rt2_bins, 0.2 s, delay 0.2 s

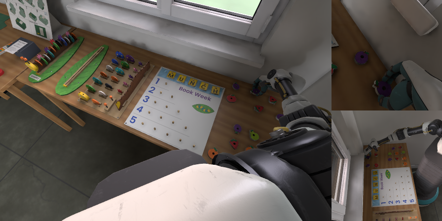R 360 -700 791, 0 0 -100, 94 -35 0, 32, tips 15 23 124, 24 69 125, 6 71 125, -9 40 61, -21 40 55. Base. Camera 56 -31 1497, 46 -18 -87, -36 -93 0

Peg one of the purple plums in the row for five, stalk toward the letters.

0 124 132 135 128 128 113 208 128 128 128 128 128 128 128 128 128 128 128 127 128 129 127 128 128 128
